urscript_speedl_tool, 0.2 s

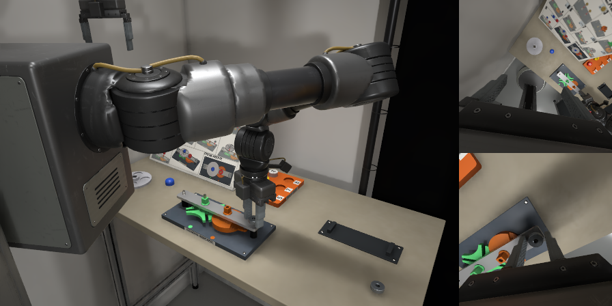R 50 514 700, 0 100 0, 56 0 -83, 37. L -339 115 972, 0 100 0, 99 0 -17, 110. Base. Camera 586, -1 42 91, 100 2 0

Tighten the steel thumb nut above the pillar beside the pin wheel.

speedl(in_tool([0.001, 0.001, -0.004, -0.01, -0.01, -2.02]), a=5) # right
rq_move(170) # right
speedl(in_tool([0.000, 0.000, 0.000, 0.00, 0.00, 0.00]), a=5) # left
rq_move(0) # left
set_base([0.000, 0.000, 0.00])
